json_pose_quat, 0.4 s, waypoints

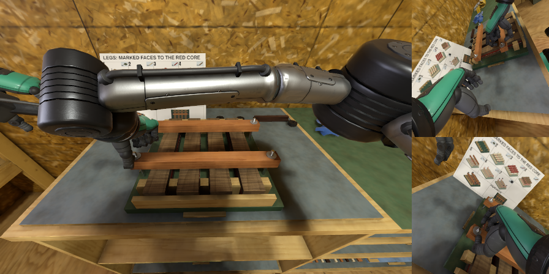R 424 168 499, 2 12 -99, 99 10 3, 18, tips 17 24 106, 17 69 108, 7 44 67, -10 41 59, -22 41 54. L 474 390 558, 0 0 -100, -44 90 0, 55, tips 15 -12 124, 21 -82 126, 4 -81 125, -13 -82 122, -28 -84 109. Base. Head 0 26. Camera 191 0 740, 78 0 -63, 0 -100 0
{"right": {"position": [0.424, 0.168, 0.499], "rotation": [0.031, -0.669, -0.741, -0.051], "gripper": 0.018, "thumb": [0.017, 0.024, 0.106], "index": [0.017, 0.069, 0.108], "middle": [0.007, 0.044, 0.067], "ring": [-0.010, 0.041, 0.059], "little": [-0.022, 0.041, 0.054]}, "left": {"position": [0.474, 0.390, 0.558], "rotation": [0.001, 0.227, -0.974, 0.001], "gripper": 0.055, "thumb": [0.015, -0.012, 0.124], "index": [0.021, -0.082, 0.126], "middle": [0.004, -0.081, 0.125], "ring": [-0.013, -0.082, 0.122], "little": [-0.028, -0.084, 0.109]}, "base": [0.000, 0.000, 0.000], "head": [0.000, 0.452]}

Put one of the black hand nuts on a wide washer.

{"right": {"position": [0.423, 0.168, 0.542], "rotation": [0.032, -0.669, -0.741, -0.051], "gripper": 0.019, "thumb": [0.016, 0.023, 0.106], "index": [0.017, 0.071, 0.107], "middle": [0.007, 0.044, 0.074], "ring": [-0.010, 0.040, 0.065], "little": [-0.021, 0.039, 0.059]}, "left": {"middle": [0.004, -0.082, 0.125]}}
